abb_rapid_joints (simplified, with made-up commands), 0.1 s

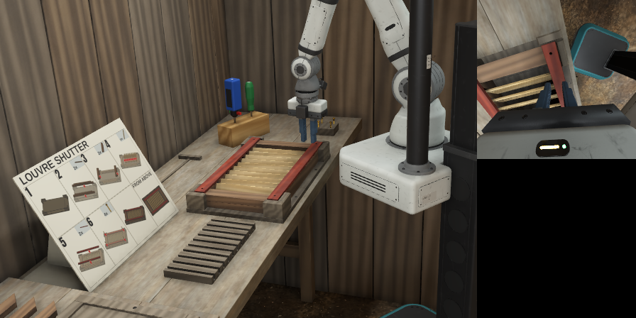R joints -23 21 140 -4 19 93, 372 127 99, 1 -2 -100, -92 -40 0, 22. Torso joints 529. Base. Camera -1087 1289 769, 79 -49 -36, -55 -83 -7
MoveAbsJ [-23.0,21.0,139.9,-3.9,18.9,93.1], v10, fine, tool0;
g_MoveTo 22.0;
Set_torso [529.5];
Set_base [0.0,0.0,0.0];

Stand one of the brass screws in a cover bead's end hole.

MoveAbsJ [-14.0,22.9,136.9,-3.5,19.9,88.5], v400, fine, tool0;
